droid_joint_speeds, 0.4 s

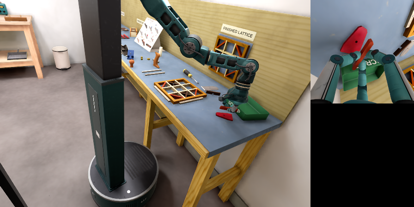R joints 59 44 46 -14 -87 -97, 382 -425 921, 34 27 -90, 70 57 43, 13, tips 0 -12 153, 14 8 154, -14 8 154. Torso joints 786. Base. Camera -420 -732 1393, 56 62 -55, 78 -62 10

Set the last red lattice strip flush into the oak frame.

[-0.07, -0.75, 1.27, 0.54, -0.57, 1.47, 1.00, 0.000, 0.000, 0.000, 0.000, 0.000, 0.000, 0.000, 0.000, 0.000, 0.000, 0.000, 0.000, 0.000]
